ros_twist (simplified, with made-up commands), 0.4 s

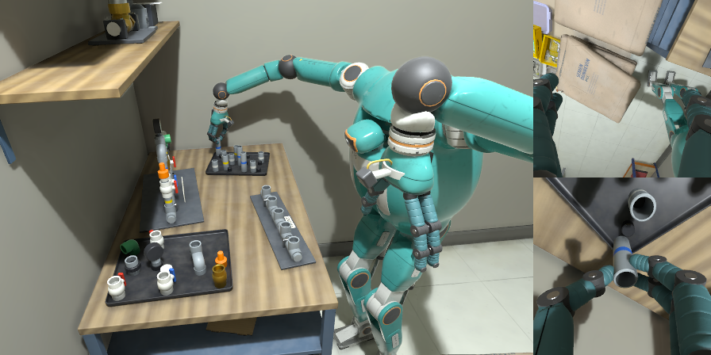R 438 -683 87, 10 -18 -98, 87 49 0, 14, tips 0 -15 144, 12 15 146, -12 16 146. L 428 467 378, 0 0 -100, 0 -100 0, 126, tips 0 75 145, 12 -74 147, -12 -74 147. Base. Camera 782 833 745, -31 -82 -49, -93 37 -3

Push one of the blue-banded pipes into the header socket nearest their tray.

right_twist: {linear: {x: -0.002, y: 0.011, z: 0.076}, angular: {x: 0.00, y: 0.00, z: 0.00}}
right_gripper: {position: 0.000}
right_thumb: {thumb_x: 0.000, thumb_y: 0.000, thumb_z: 0.000}
right_index: {index_x: 0.000, index_y: 0.000, index_z: 0.000}
right_middle: {middle_x: 0.000, middle_y: 0.000, middle_z: 0.000}
left_twist: {linear: {x: 0.000, y: 0.000, z: 0.000}, angular: {x: 0.00, y: 0.00, z: 0.00}}
left_gripper: {position: 0.126}
left_thumb: {thumb_x: 0.000, thumb_y: 0.000, thumb_z: 0.000}
left_index: {index_x: 0.000, index_y: 0.000, index_z: 0.000}
left_middle: {middle_x: 0.000, middle_y: 0.000, middle_z: 0.000}
cmd_vel: {linear: {x: 0.000, y: 0.000}, angular: {z: 0.000}}
